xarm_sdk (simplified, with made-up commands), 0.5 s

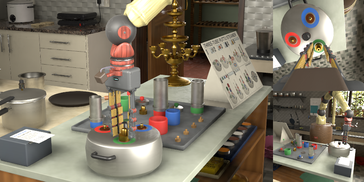R 506 498 133, -1 -1 -100, -99 15 0, 41. Base. Camera -153 1505 571, 50 -82 -26, -85 -52 -1
arm.set_servo_cartesian([505.9, 497.7, 132.7, 179.7, -0.6, -98.6])
arm.set_gripper_position(261)
base.move(0.0, 0.0, 0.0)

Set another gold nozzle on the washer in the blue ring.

arm.set_servo_cartesian([512.1, 416.8, 187.0, 179.8, -0.4, -97.2])
arm.set_gripper_position(204)
